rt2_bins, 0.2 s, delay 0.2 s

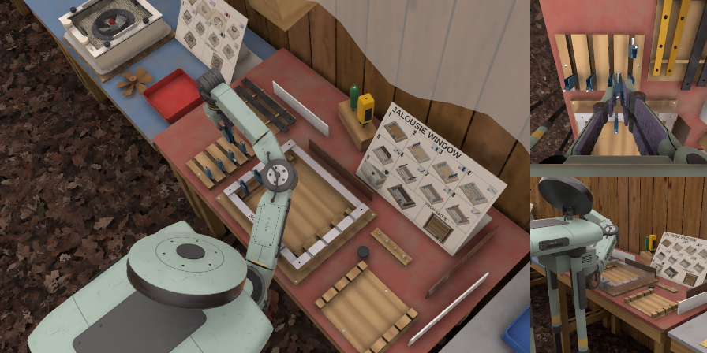R 542 511 166, 1 1 -100, 100 0 1, 11. Base. Camera 117 -482 1520, 25 47 -85, 77 -63 -12

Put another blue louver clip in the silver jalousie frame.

0 139 93 127 128 128 128 255 128 128 128
